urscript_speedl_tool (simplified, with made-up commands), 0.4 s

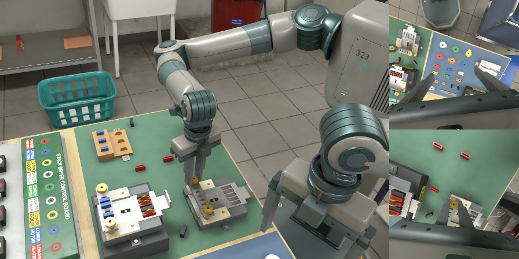R 38 768 665, 0 100 0, 81 0 58, 23. L 213 551 327, 0 100 0, 74 0 -67, 128. Base. Camera 845, 4 66 75, 100 -5 0

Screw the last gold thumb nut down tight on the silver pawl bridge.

right: speedl(in_tool([-0.002, 0.000, 0.000, 0.00, 0.00, -1.46]), a=5)
right: rq_move(187)
left: speedl(in_tool([0.000, 0.000, 0.000, 0.00, 0.00, 0.00]), a=5)
left: rq_move(0)
set_base([0.000, 0.000, 0.000])
